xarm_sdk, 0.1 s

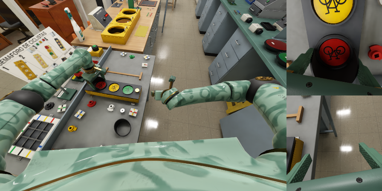R 427 -139 98, 65 -2 -76, -5 -100 -2, 107. L 547 273 77, 0 0 -100, -87 50 0, 87. Base. Camera 108 -5 589, 53 -3 -85, -6 -100 0
right.set_servo_cartesian([427.1, -139.1, 97.9, -178.8, -40.4, -3.8])
right.set_gripper_position(823)
left.set_servo_cartesian([547.2, 272.7, 76.8, -179.8, 0.2, -120.0])
left.set_gripper_position(673)
base.move(0.0, 0.0, 0.0)

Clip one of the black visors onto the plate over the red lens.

right.set_servo_cartesian([426.6, -138.9, 98.2, -178.9, -40.5, -3.8])
left.set_servo_cartesian([546.8, 272.4, 77.3, -179.8, 0.1, -120.0])
left.set_gripper_position(596)
base.move(-0.1, -0.1, 0.0)
